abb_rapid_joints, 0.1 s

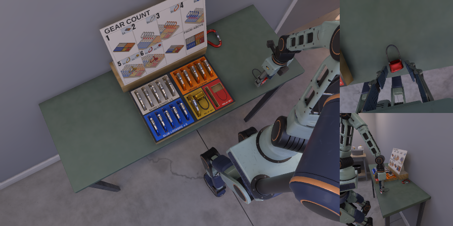R joints 43 16 11 137 -7 27 -29, 299 -174 39, 0 0 -100, 5 -100 0, 60. Torso joints 355. Base. Camera 32 454 1143, 28 -15 -95, -48 -88 0
MoveAbsJ [43.2,16.5,11.2,137.1,-7.3,27.2,-29.1], vmax, fine, tool0;
g_MoveTo 60.4;
Set_torso [355.3];
Set_base [0.0,0.0,0.0];

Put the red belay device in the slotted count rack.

MoveAbsJ [43.0,16.7,11.0,137.3,-7.5,26.6,-28.9], vmax, fine, tool0;
Set_base [0.0,0.1,0.0];
